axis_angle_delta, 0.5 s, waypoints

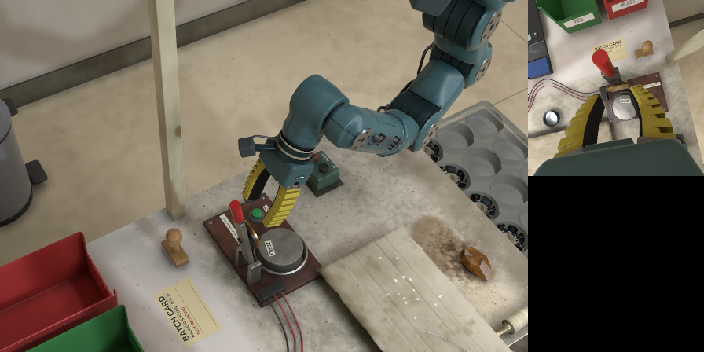R 393 -136 199, 37 -16 -92, -41 -91 0, 44. Base. Camera 1078 268 1274, -54 -32 -78, -55 83 5

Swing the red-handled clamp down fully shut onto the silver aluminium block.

position: 4.4 -2.0 2.8; rotation: -0.62 -0.77 -0.17 0.3; gripper: 4.4
base: 0.0 0.0 0.0
